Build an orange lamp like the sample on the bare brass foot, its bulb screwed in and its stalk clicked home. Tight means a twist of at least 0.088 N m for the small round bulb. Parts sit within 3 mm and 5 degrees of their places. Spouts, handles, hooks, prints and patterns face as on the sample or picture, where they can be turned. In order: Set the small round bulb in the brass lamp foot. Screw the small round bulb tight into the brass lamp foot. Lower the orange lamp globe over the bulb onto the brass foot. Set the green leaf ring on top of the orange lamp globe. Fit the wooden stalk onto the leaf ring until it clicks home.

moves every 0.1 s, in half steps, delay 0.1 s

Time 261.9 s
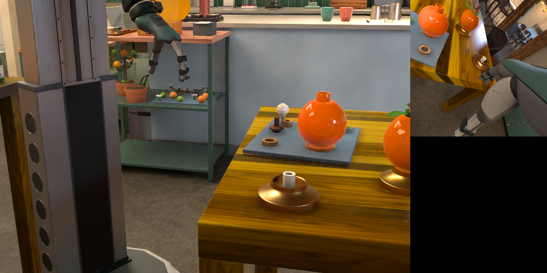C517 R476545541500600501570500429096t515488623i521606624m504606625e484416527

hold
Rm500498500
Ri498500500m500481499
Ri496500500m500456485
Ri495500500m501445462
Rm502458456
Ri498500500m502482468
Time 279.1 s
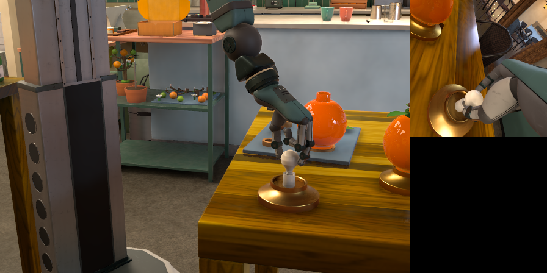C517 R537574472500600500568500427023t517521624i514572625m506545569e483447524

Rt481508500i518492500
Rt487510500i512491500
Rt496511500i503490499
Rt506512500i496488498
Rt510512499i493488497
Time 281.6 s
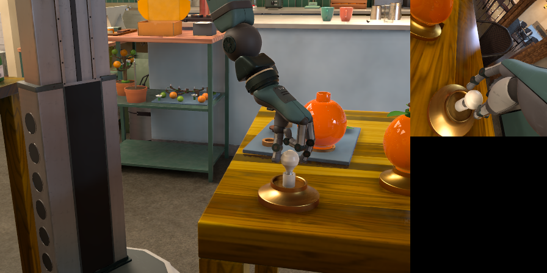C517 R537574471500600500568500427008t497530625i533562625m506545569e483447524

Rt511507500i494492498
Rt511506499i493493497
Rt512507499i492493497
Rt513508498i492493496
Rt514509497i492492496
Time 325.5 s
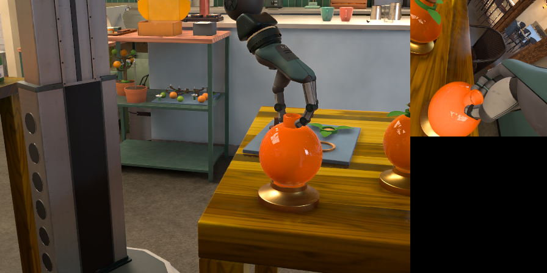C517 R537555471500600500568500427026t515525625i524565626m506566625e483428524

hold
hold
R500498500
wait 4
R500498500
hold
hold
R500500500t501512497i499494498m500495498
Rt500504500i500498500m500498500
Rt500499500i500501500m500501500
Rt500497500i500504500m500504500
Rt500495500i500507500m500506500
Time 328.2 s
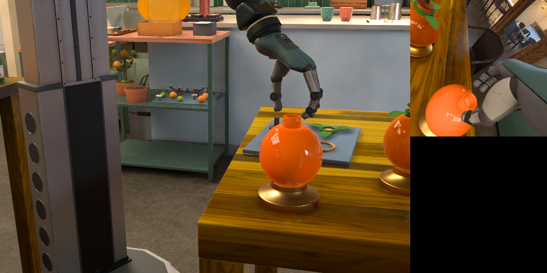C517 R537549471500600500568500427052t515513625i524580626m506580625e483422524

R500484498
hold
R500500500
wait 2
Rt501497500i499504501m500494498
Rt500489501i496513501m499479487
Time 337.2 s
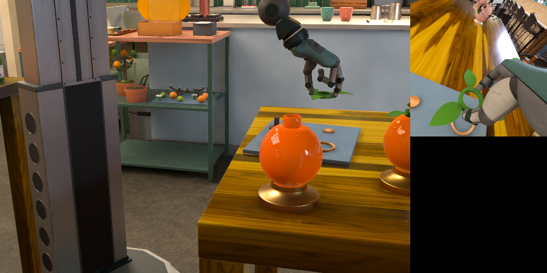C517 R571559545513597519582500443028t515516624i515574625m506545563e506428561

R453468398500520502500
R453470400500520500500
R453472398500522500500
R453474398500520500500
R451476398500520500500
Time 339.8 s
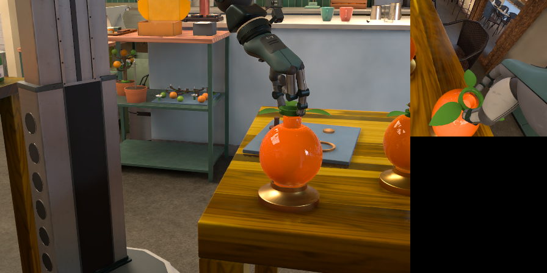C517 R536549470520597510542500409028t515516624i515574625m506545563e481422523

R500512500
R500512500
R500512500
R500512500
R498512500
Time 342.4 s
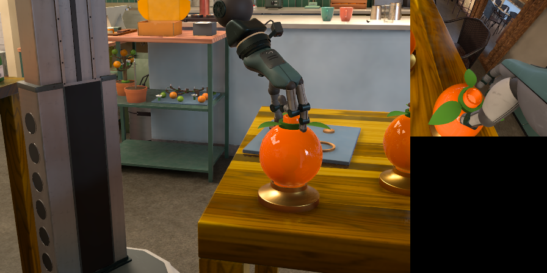C517 R536556470520597510542501409040t515509625i515584625m506544574e482428522

R501458527493494495500t500511500i500489500
R505460554485488491500t500511500
R509474577480484488500t500503500i500497500m500500499
R510492591476480486500t500501500i500497500m500499500
R510506601475478483500i500497500
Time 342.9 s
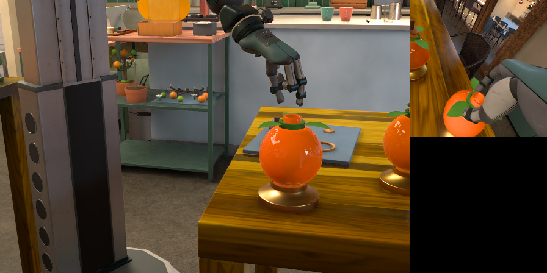C517 R537547482526596501549487414026t515519625i515575625m506544574e483419526

R512512604477478484500t501506499i501492499m500500499
R513516610478476486500t500502500i500498500m500501500
R512520612480474488500i500501500
R514522614483474491500m500500501
R514524614487474496500
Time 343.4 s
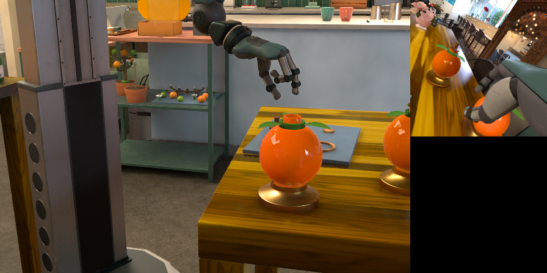C517 R540550508539591488563464431022t515521625i516571625m506544574e492424534

R514524612492472501500
R517526611493472505500
R517528611496472509500
R517528611498470514500
R515530608499470518500
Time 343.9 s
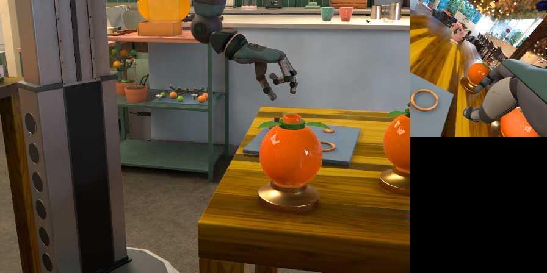C517 R544557536538592491579463450022t515520625i516572625m506544574e502431548

R516530604500470522500
R517530597502472525500
R516530590501474527500
R515530588501474527500
R515530586501474527500
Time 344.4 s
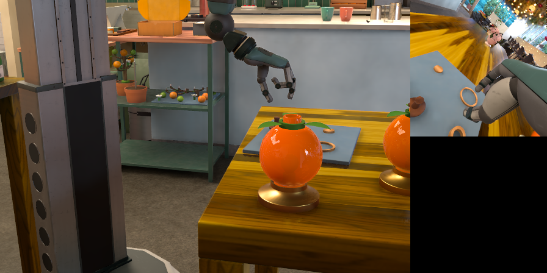C517 R546565561519598499594481472022t515520625i516572625m506544574e508431564

R514534582501476527500
R513538574500478524500
R507538550499486516500
R504532525501492508500
R501520508
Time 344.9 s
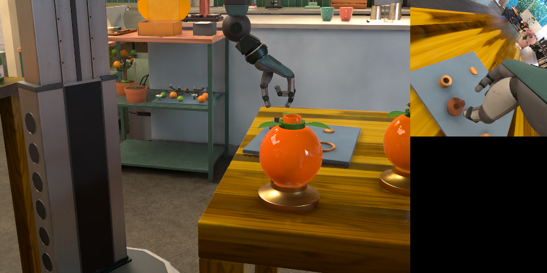C517 R549574577500600500599500490022t515520625i516572625m506544574e510433577

hold
hold
hold
R500510500
R498522500
R498536500
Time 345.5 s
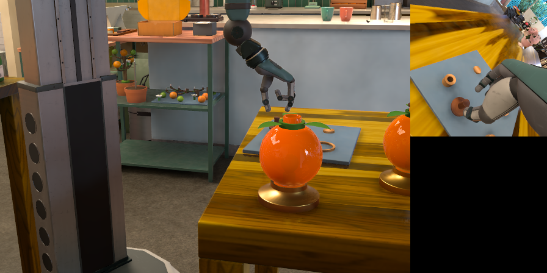C517 R549577578500600500600500490022t515520625i516572625m506544574e510436578

R500544500
R498540500
R498530500
R500516500
hold
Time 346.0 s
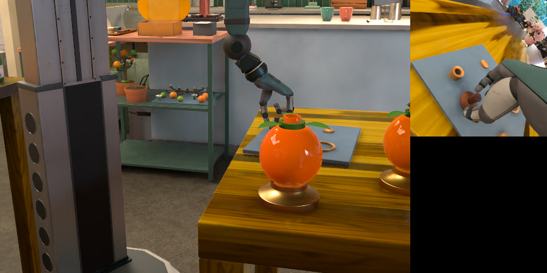C517 R548587578500600500600500490022t515520625i516572625m506544574e510446578

hold
Rt500506500i499496500
hold
Rt500506500i500495500
Rt500505500i500495500
Rt500505500i500495500
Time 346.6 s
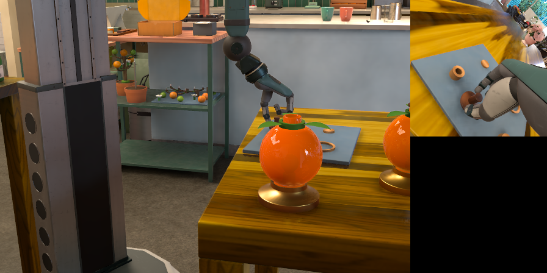C517 R549587578500600500600500490015t515526625i515569625m506543574e510446578

Rt500505500i500495500
Rt500505500i500495500
Rt500505500i501495500
Rt500505500i501494500
Rt500505500i501494500
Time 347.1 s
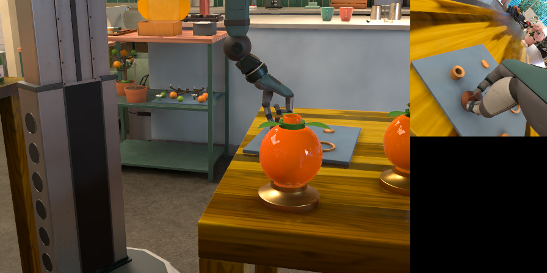C517 R549587578500600500600500490004t515533625i515562626m506543574e510446578

Rt500506498i500494498
Rt501511496i502489496m500500497
Rt502516493i503485493
Rm500500497
Rt501517494i502484494m500500497
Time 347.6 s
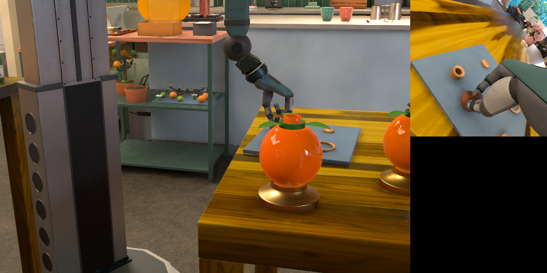C517 R549587578500600500600500490001t515535624i516559625m506544572e510446578

Rm500500497
Rt502516495m500500497
R500498500
R500486500m500500497
R500470500
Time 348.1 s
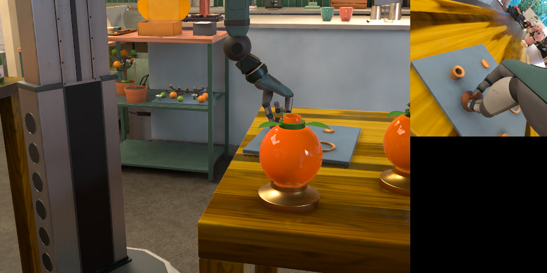C517 R549587578500600500600500490001t515535624i516559625m506544568e510446578

R500444498
R499426492500502500500m500500497
R497414471500506500500
R493412446500512500500
R492422421500518500500m500501499
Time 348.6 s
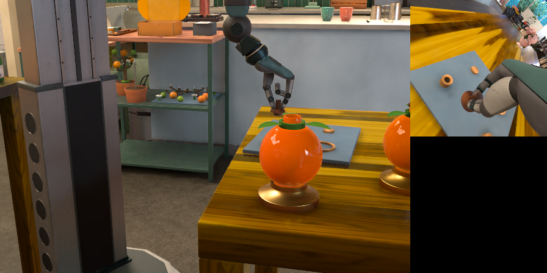C517 R548572576500600500599500488001t515535624i516559625m506544564e510432576

R489438404500522500500
R488452396500524502500
R489456392500524502500
R487460390500524500500
R485462390500524500500
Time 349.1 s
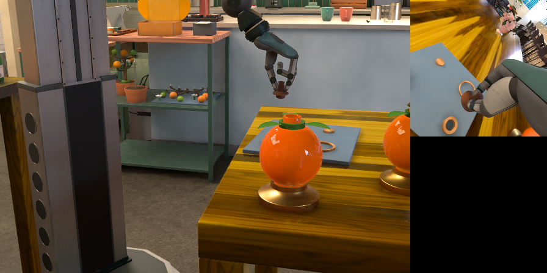C517 R546556552500600500595500470002t515535624i516559625m506545563e505416561

R486464388500524500500
R488466386500522500500
R486468386500522502500
R486470386500522500500
R486472384498522500500
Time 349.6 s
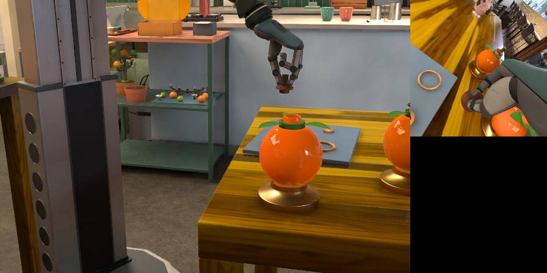C517 R543547525500600501587500451002t515535624i516559625m506545563e496409547

R484474385498520500500
R484478385500518500500
R484480383500518500500
R486484384500518500500
R486486386500518500500
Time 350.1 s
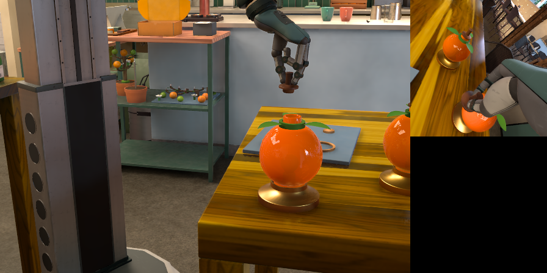C517 R540541496500600501577500436002t515535624i516559625m506545563e487408534

R486492396500516500500
R486500410498512500500
R492514444498506500500
R494524475
R497518493
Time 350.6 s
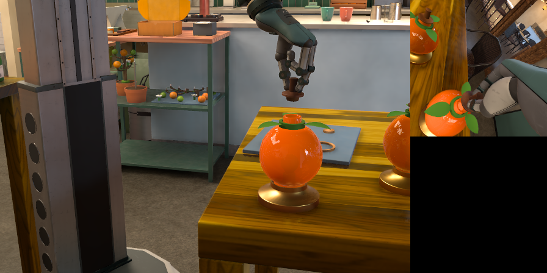C517 R537540472500600501568501427002t515535624i516559625m506545563e482414526

hold
hold
hold
R500510500
R502520500
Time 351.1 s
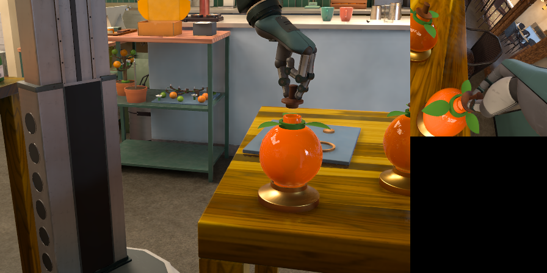C517 R537543471500600500568500427002t515535624i516559625m506545563e482416525

R500522500
R500520500
R500518500
R500518500
R500516500
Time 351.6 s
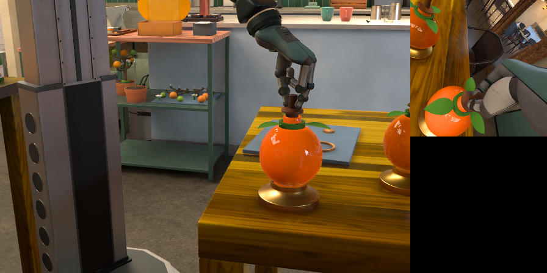C517 R537547472500600500568500427002t515535624i516559625m506545563e482421525

R500516500
R498518502
R498522502
R498522500
hold
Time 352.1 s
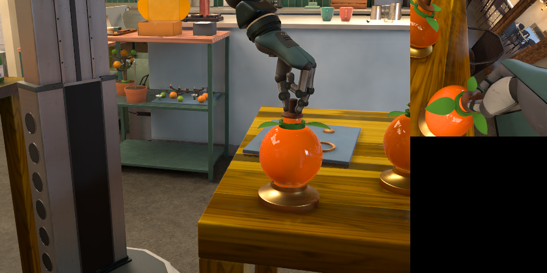C517 R537549471501600499568499427002t515535624i516558625m506545563e483423524

hold
R498518502
R498512502
R498508502
R498502502
R498498502
